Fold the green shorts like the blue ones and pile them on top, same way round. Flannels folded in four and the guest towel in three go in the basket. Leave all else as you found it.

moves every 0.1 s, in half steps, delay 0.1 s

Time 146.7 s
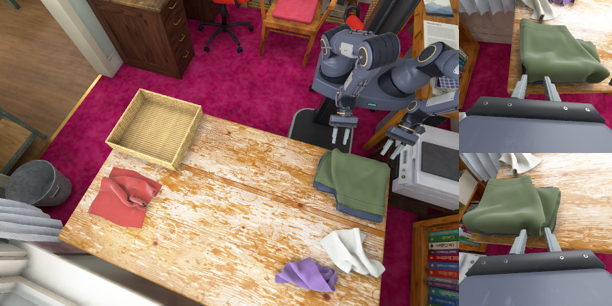C566 R623743368492568427402509520037e614629394 L674743350463568437410491543038e705631360

R485472512525510502500 L508472506520490482500e497412587
R484470510527508501503 L506470507518490483500
R484468508527508501500 L506470507520492482500
R484470508525510500500 L503470505519492485503
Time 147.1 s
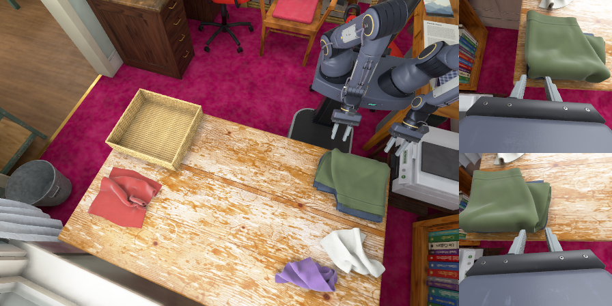C566 R620736371486580442404503528040e613613409 L676736351476580445407497536038e704613377

R493482506514506499500 L500480506512494491500
hold
hold
L502504500
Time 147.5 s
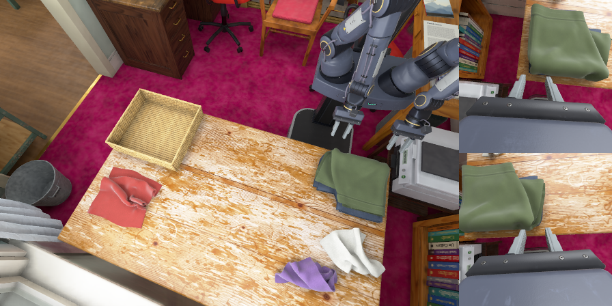C566 R618732372484586452405501532040e617607419 L676731352484586452405500532041e701606389

R499502502
hold
hold
hold
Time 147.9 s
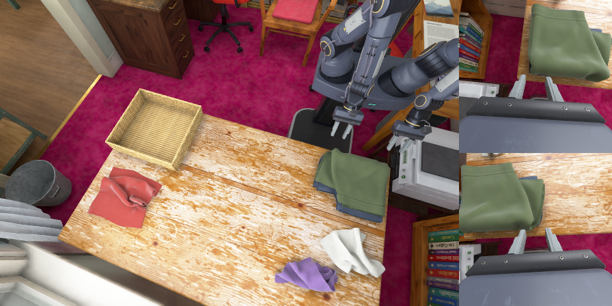C566 R618732371484586452405500532040e618607419 L676732352484587452405500532041e701606389

hold
hold
R501504504
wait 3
R517520471510498489515 L476520486513504503514
R534538440520494481530 L451538469527506508529
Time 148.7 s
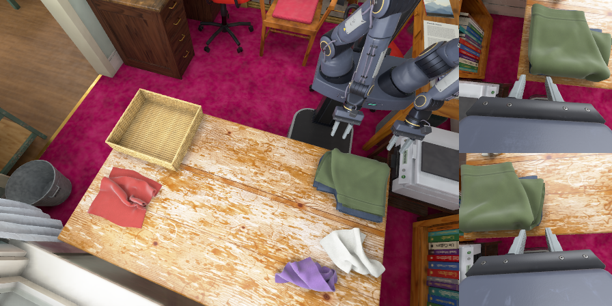C566 R618732372484586452405500532040e618607418 L676732352484587452405500532041e701606389

R543546423523492476500 L441546461533506508500
R544540429519492477500 L444542467531506507500
R529524460511494485500 L465524482520506505500
L489508497
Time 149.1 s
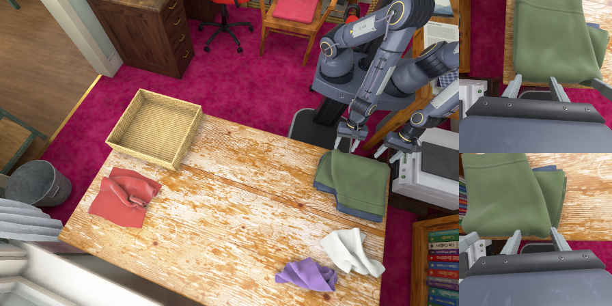C566 R627740357500594465405511528069e634615410 L665740344478594472407489535065e695612380

R499502504501500498500
hold
L500502500
hold
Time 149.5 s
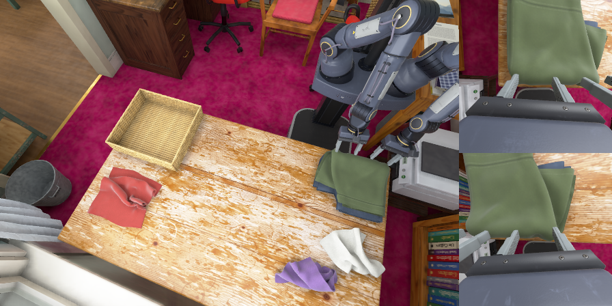C566 R628741356503594467405513528070e636617409 L663741344477594476408486536070e695613379

hold
hold
R499504502 L500504502
R500508502 L500508502
R500512502 L500512502
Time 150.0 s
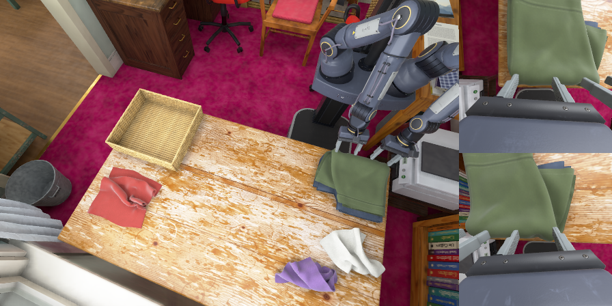C566 R628741355503594467405513528070e636617409 L663741344477594476408486536070e695613378

R500514502 L500514502
R499514502 L499514502
R499514502 L499514502
R500514502498500500500 L500512502
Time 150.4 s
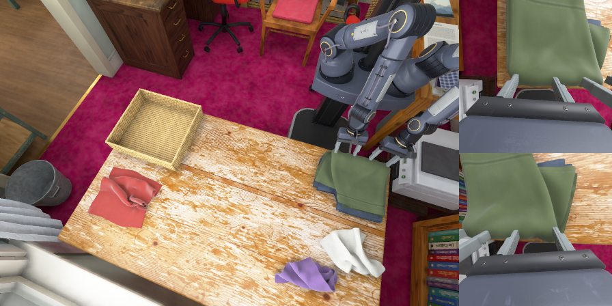C566 R628744355503594467405513528070e634618407 L663744344477594476408486536070e696615376

R499514502 L500512502
R499514504 L499514502
R499514502 L500514502
R500514502 L500512502
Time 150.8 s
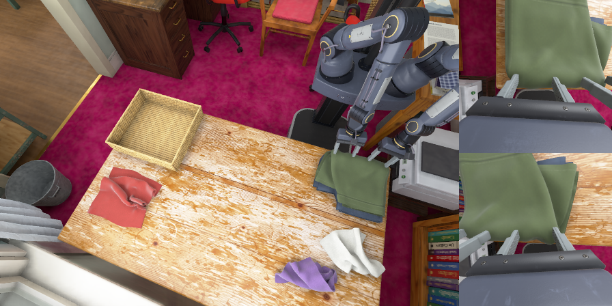C566 R628746355503594467405513528070e629619404 L663747344477594476408486536070e696617374

R500514502 L500512502
R499514504 L500514502
R499514504 L500514502
R499514502 L500512502
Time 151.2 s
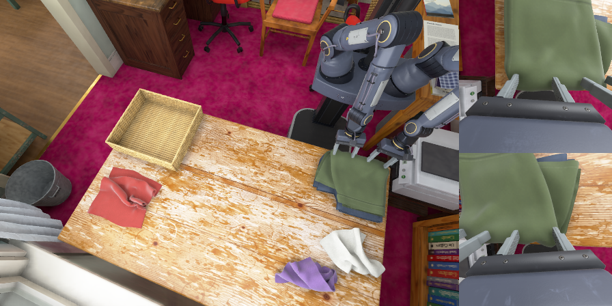C566 R628749355503594467405513528070e625621402 L663749343477594476408486536070e696619371

R500514502 L500512502
R501514504 L499514502
R499514504 L499514502
R499514502 L500512500
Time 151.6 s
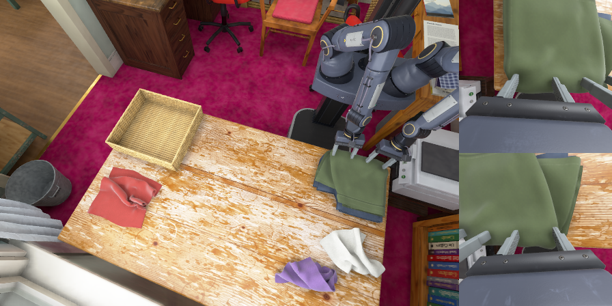C566 R628751355503594467405513528070e621622400 L663751344477594476408486536070e696622369

R499514502 L500512500
R501514504 L500514502500500498500
R499514502498500499500 L500514502
R499512502 L500512502
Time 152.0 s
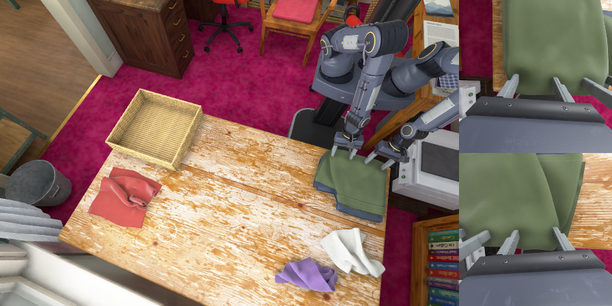C566 R628754355503594467405513528070e617625398 L663754344477594476408487536070e696624367

R499508502
hold
hold
hold
R500486502 L498486500
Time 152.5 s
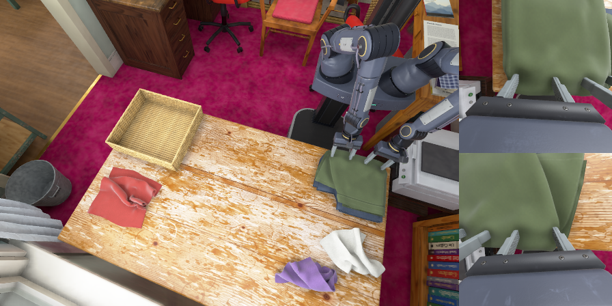C566 R628755355503594466405513527070e612626396 L663755344478594476407487536070e695625366

R500470502 L498468500
R501460504 L500460502
R499462504 L501460504
R499462502e606476545 L501462504
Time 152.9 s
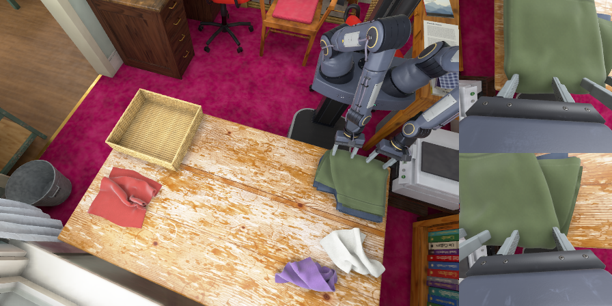C566 R628749355504594466405514527070e619621401 L663749343477594476408487536070e695620371

R499462502500500502496e602482546 L500462502498500500497
R499462502499502504500e577484544 L500462502496498499500
R491464506498502507489e558486541 L500462500495498497500
R480464509496502509500e543484541 L502462501493498496500
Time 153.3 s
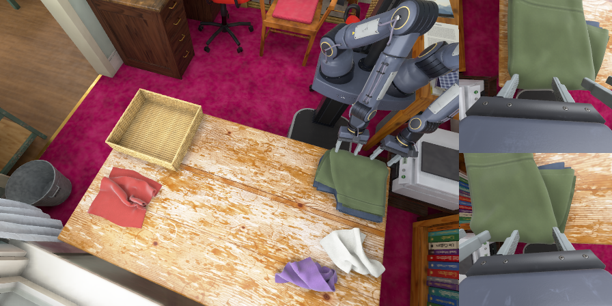C566 R628740355502594466405512528070e637617410 L664741343478594474407488536070e694613380

R469462514497504511485e531482542 L506462500488496495484
R456462521495504512500e517478541 L509462502488496495500
R447464526495504512492e505476538 L509462502488496495492
R437462528495504514500 L511460503486496493500
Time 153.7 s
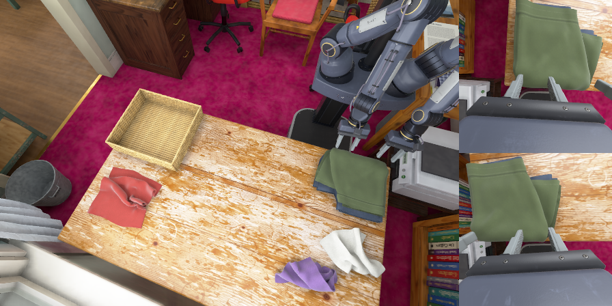C566 R622732358495593463405507530053e643613418 L665732343481593468406493534052e690607391

R439466528495504512500 L511464503486496493500
R462480520496502507500 L507480504
L502494501498498499500
R499504502
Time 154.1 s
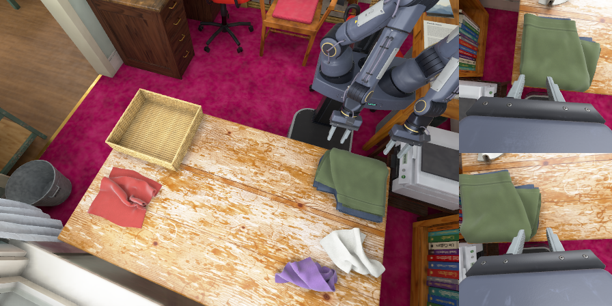C566 R610725363487591460405501532045e639607425 L666725344486590460405499532045e686603401

R500504502
B501500501
B507496507
B518489517
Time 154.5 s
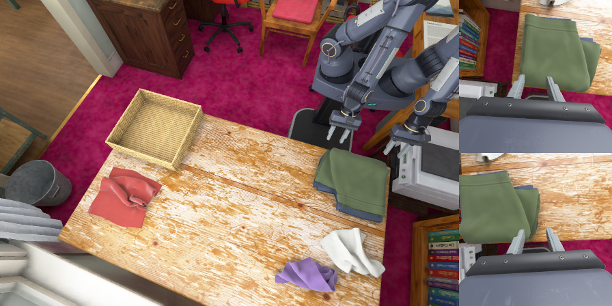C566 R610725363487591460405500532045e639607424 L667725344486590460405500531045e686603402

B531482528
B542476538
B549473544
B552472547
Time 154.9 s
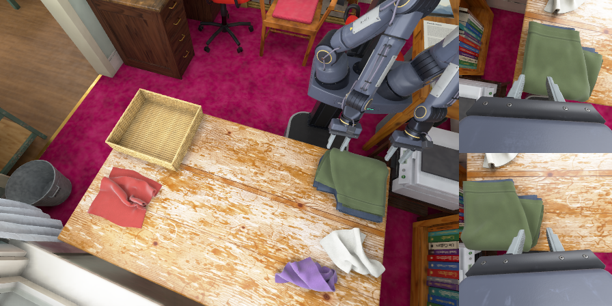C566 R607725347491591459403500523045e629607408 L665725333490590458403500523045e677603390

B551473546
B546474542
B537479534
B525486523
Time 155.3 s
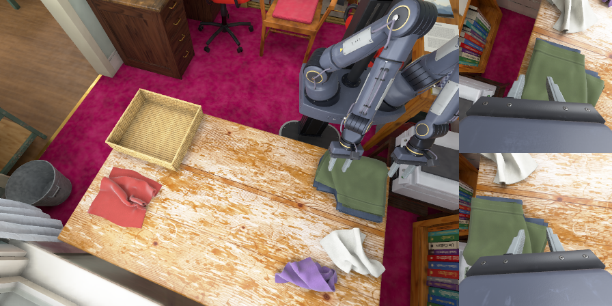C566 R605725325495591458401500511045e621607392 L665725318495590458401500511045e671603380

B513493512
hold
hold
hold
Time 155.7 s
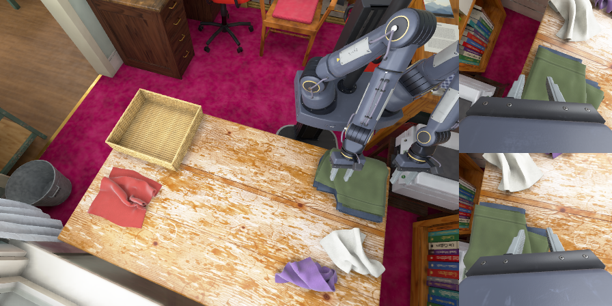C566 R605725318497591458400500507045e618607385 L665725314497590457400500507045e669603375

hold
hold
hold
hold
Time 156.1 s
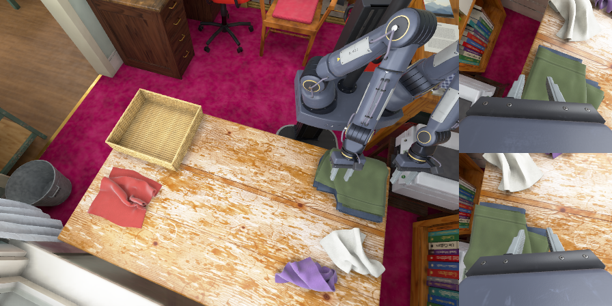C566 R605725318497591458400500507045e618607385 L665725314497590457400500507045e669603375

R484508463508498500500 L481508468508496500500
R469516425515496500497 L464516431515492500497
R458520406518496499500 L453520411518490499500
R462516415516496500500 L458516422516492500500
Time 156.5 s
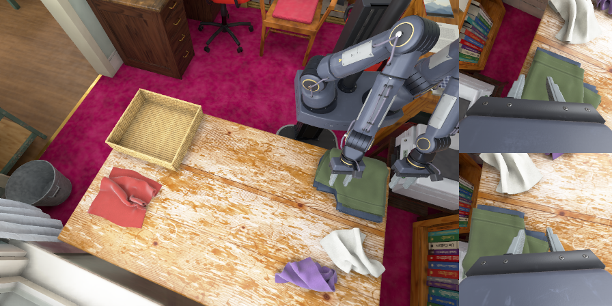C566 R603726310498593463400500505045e622612378 L662726307498593462400499504045e661607371

R477508448510496499500 L472508453510494499500e474530471
R494502485 L492502485504498501500e511504485
R500500498500500500500 L500500498e520496491
R488506468506498500500 L484506471506496500500e498518476
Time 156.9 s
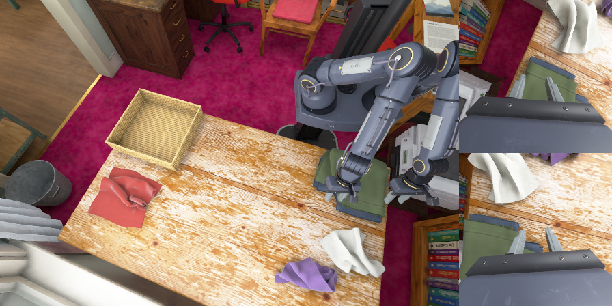C566 R598728298499596471400500503042e622619368 L656728295500596471400499499042e653614365

R472514429514496499496 L465512435513492501496e472548455
R462518408518496499500 L454518417518492499500e473564441
R461516409518496499500 L454518417518492499500e487570433
R463514410516496500500 L457514418518490499500
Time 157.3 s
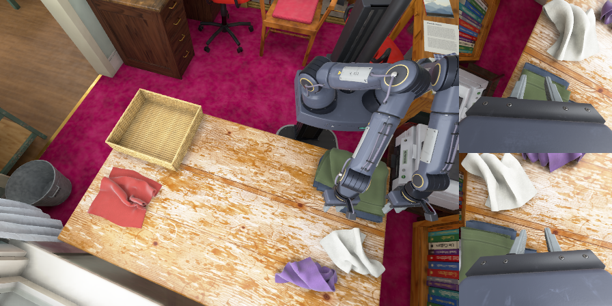C566 R593730285500598480400500501038e620629357 L650730284500598479400499495038e650622356

R466512414516496500500 L458512422517490502500
R478510444510496499500e461562452 L470510448511494501500
R493504479
hold
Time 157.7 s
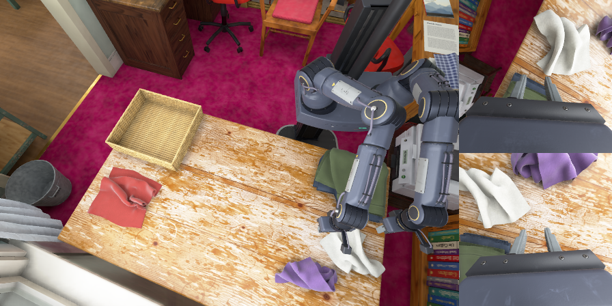C566 R586733268500600492400500498038e610645342 L642733268502600492401501488038e649639343

hold
R500502502500500500500 L500502500
hold
R505510497500494500497
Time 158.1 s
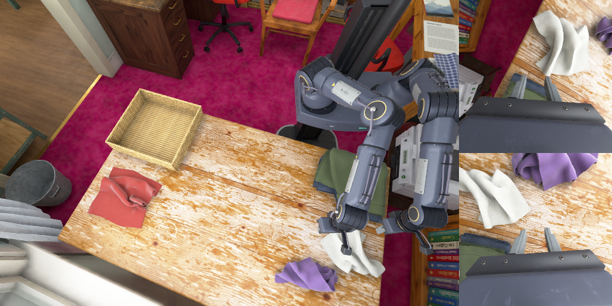C566 R586733268500600491400500497038e611645342 L642733268501600491401500489038e649639343

R519526487502484501500
R530542478504474501500
R531548478504470501500
R528548481504470501497
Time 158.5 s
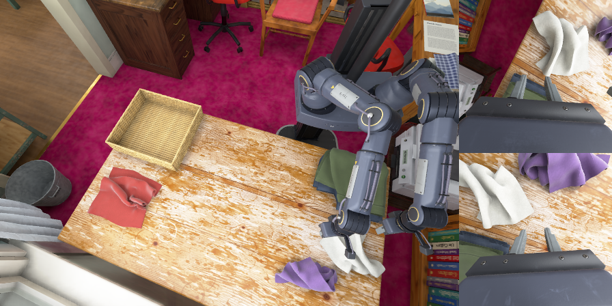C566 R590738266500600493401500487036e610650340 L642733268501600491401500489038e649639343

R527546483504470501500
R521546484504470501500
R518548489504470501500
R513546493502472501500
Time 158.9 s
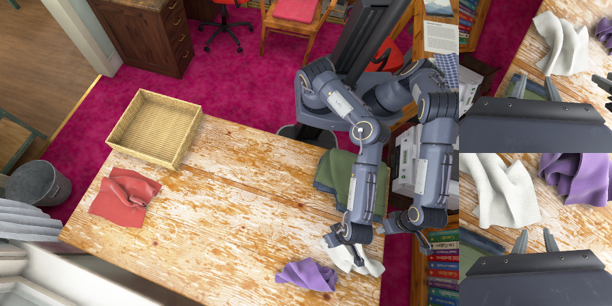C566 R595748261501600498406500465033e607662336 L642733268501600491401500489038e649639343

R509546496502472501500
R504544499502478500497
R502546501
R500546502500498500500
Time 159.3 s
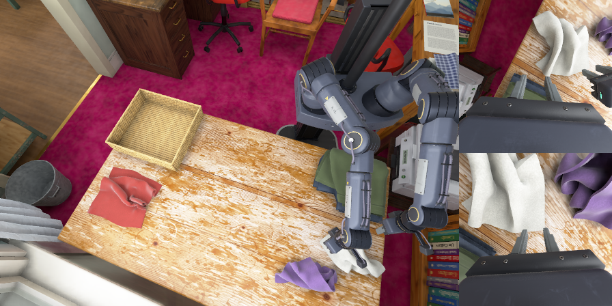C566 R597757260500600500415500448033e604671333 L642733268501600491401500489038e649639343

R500546502
R499538502
hold
R500504502
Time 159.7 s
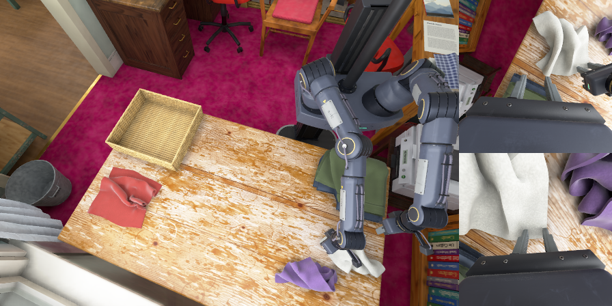C566 R597766260500600500415500447030e602679333 L642733268501600491401500489038e649639343

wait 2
R501502504
R501504504
R500506502
hold
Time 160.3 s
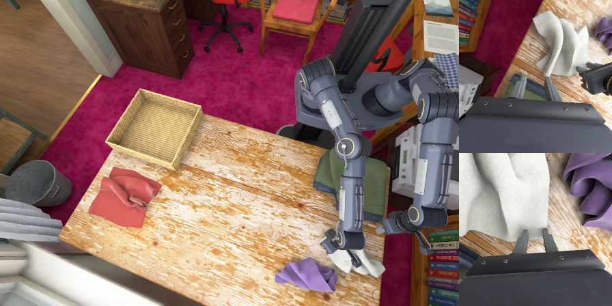C566 R597767260500600500415500447029e602679333 L642733268501600491401500489038e649639343

R499506504
hold
hold
R501508504
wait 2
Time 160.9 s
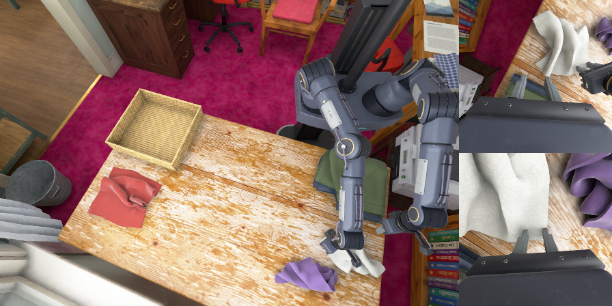C566 R597767260500600500415500447030e602679333 L642733268501600491401500489038e649639343

R499508504500500500493
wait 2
R499508504500500500504
R499508504500500500504
hold
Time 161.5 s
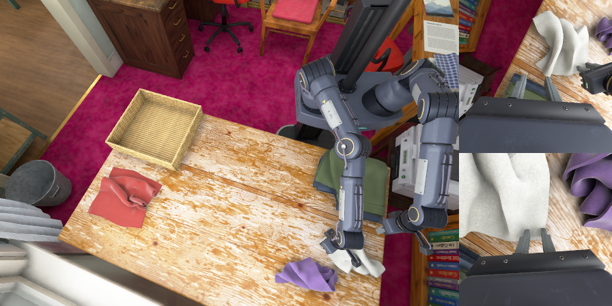C566 R597767260500600500415500447023e602679333 L642733268501600491401500489038e649639343

R499506502500500502504
hold
R499508504
hold
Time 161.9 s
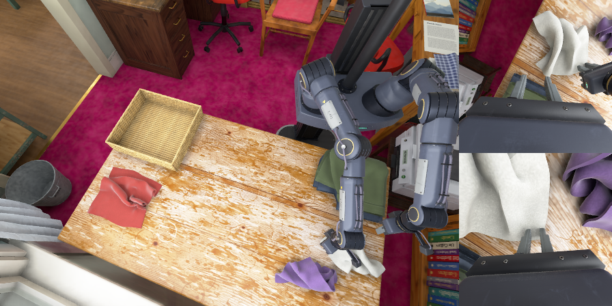C566 R597767260500600500415500447018e602680333 L642733268501600491401500489038e649639343

R499508504500500500492
hold
hold
hold
R499506502500500500495
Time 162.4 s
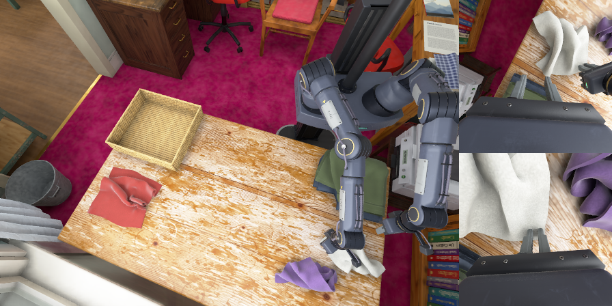C566 R597767260500600500416500446010e602679333 L642733268501600491401500489038e649639343

R499508502500500500495
R499508504
hold
hold
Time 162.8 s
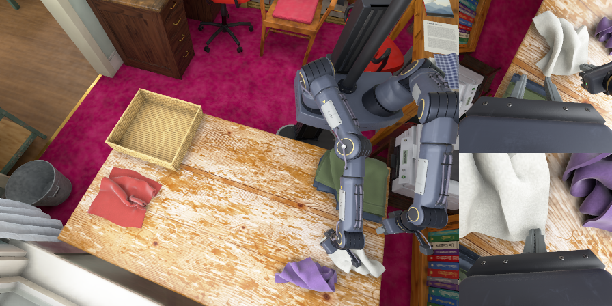C566 R597767260500600500416500446001e602679333 L642733268501600491401500489038e649639343

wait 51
R499498504
R500498506502502500524
R504500507
R509500510500500500540
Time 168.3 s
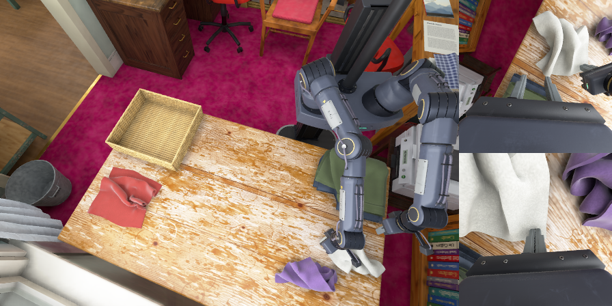C566 R597767260500600501415500447002e603679333 L642733268501600491401500489038e649639343

R513498509500500500540
R512500507500500500527
hold
hold
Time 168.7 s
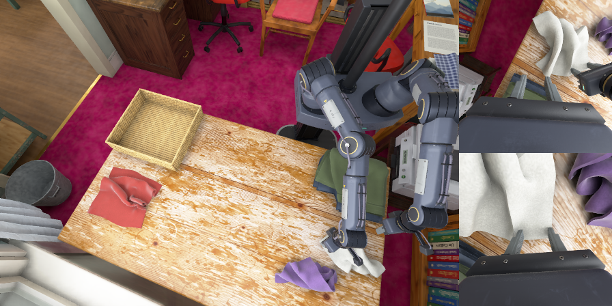C566 R599767262500600501415501447051e604677333 L642733268501600491401500489038e649639343

hold
R500502502
R500506502
R501510504
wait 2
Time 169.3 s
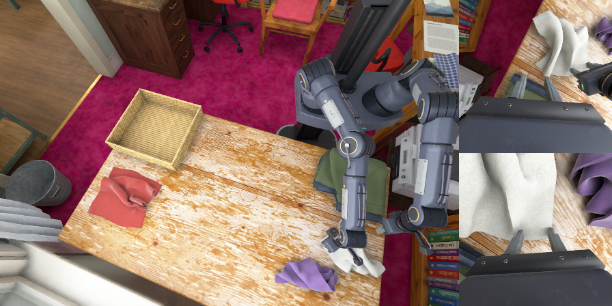C566 R600767261500600501415500447050e605677333 L642733268501600491401500489038e649639343

hold
R500508502
R500510502
hold
hold
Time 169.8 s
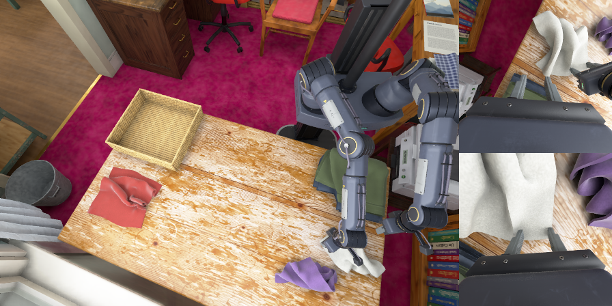C566 R600767261500600501415501447050e604678333 L642733268501600491401500489038e649639343

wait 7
R501508504500500500494
hold
R501510504
hold
hold
hold
R499510504500500500496
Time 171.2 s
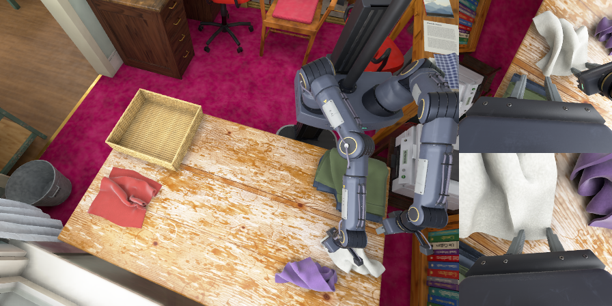C566 R600767261500600501415501447045e604678333 L642733268501600491401500489038e649639343

hold
hold
hold
R499508504500500500495
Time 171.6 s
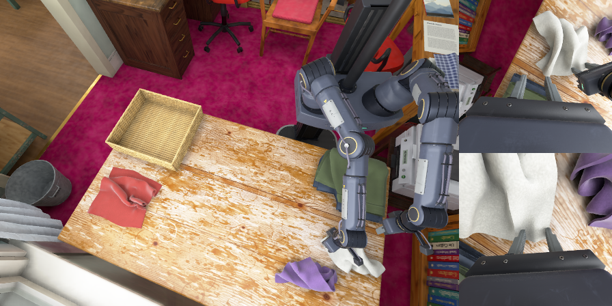C566 R600767261500600501415501447041e604678333 L642733268501600491401500489038e649639343

hold
R499510504
hold
R499510504500500502496
hold
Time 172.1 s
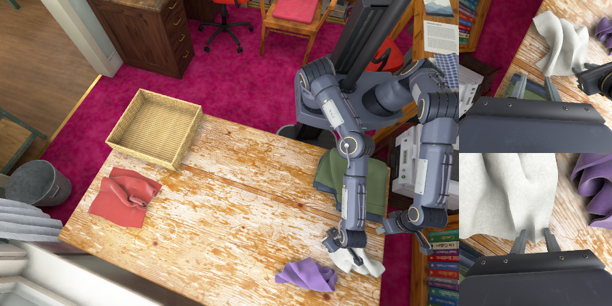C566 R600767261501600500415501447036e604678333 L642733268501600491401500489038e649639343

hold
hold
R499510504500500500495
hold
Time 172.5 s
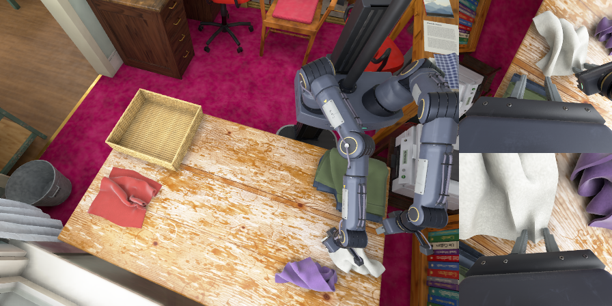C566 R600767261500600501415500447033e605678333 L642733268501600491401500489038e649639343

hold
hold
R499510504500502500496
hold
hold
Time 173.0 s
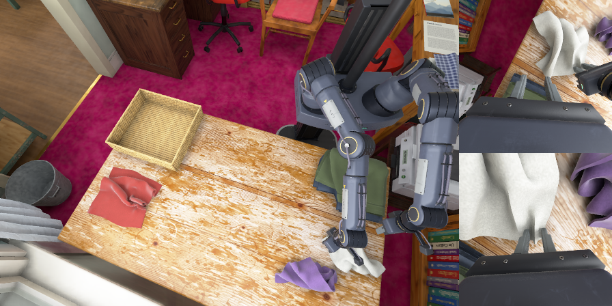C566 R600767261500600500415500447025e605678333 L642733268501600491401500489038e649639343

hold
R499510504500500500495
hold
hold
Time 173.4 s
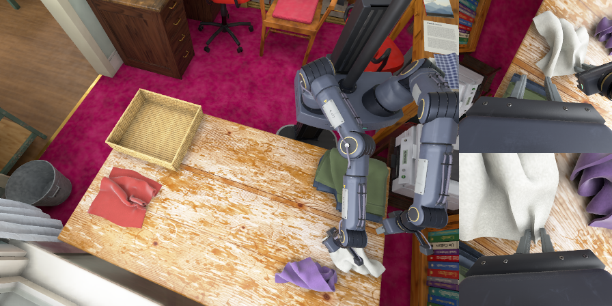C566 R600767261500600500415500447020e605678333 L642733268501600491401500489038e649639343

R497508505
R497508505500500500496
R499510504
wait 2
R499510504500500502495
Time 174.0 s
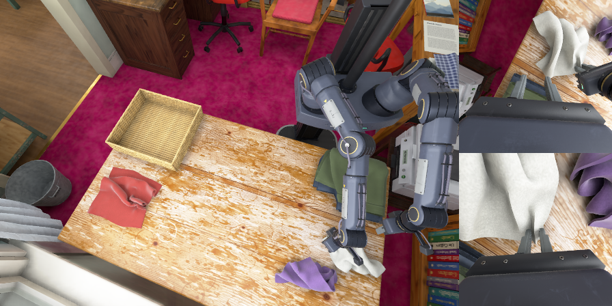C566 R600767261501600500415500447016e605677333 L642733268501600491401500489038e649639343

hold
hold
hold
R499510504502500500494
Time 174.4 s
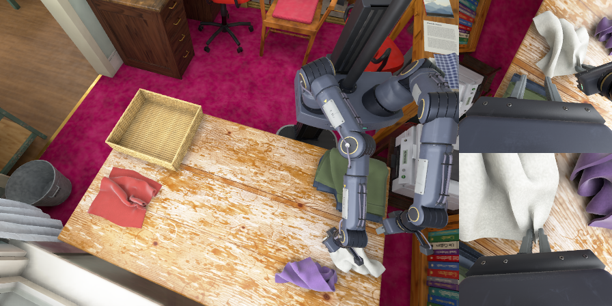C566 R600767261500600500415500447012e605677333 L642733268501600491401500489038e649639343

R499510504502500500494
hold
hold
hold
R499508504500500500490
